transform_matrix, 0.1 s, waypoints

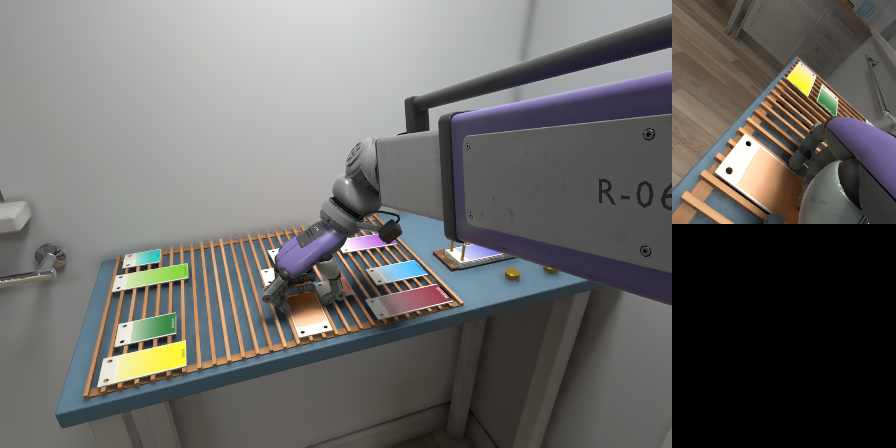R 620 94 7, 0 0 -100, 1 100 0, 25, tips 16 18 106, 17 79 105, 6 36 87, -9 32 78, -18 32 70. Base. Camera 142 208 396, 84 -29 -45, -33 -95 -1
matrix: -1.000 0.009 0.000 0.620 0.009 1.000 -0.001 0.094 0.000 -0.001 -1.000 0.007; gripper: 0.025; thumb: 0.016 0.018 0.106; index: 0.017 0.079 0.105; middle: 0.006 0.036 0.087; ring: -0.009 0.032 0.078; little: -0.018 0.032 0.070
base: 0.000 0.000 0.000

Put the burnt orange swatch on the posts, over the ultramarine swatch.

matrix: -1.000 0.001 0.000 0.620 0.001 1.000 -0.001 0.094 0.000 -0.001 -1.000 0.006; gripper: 0.018; thumb: 0.016 0.022 0.104; index: 0.016 0.074 0.105; middle: 0.007 0.036 0.085; ring: -0.009 0.031 0.077
base: 0.000 0.000 0.001
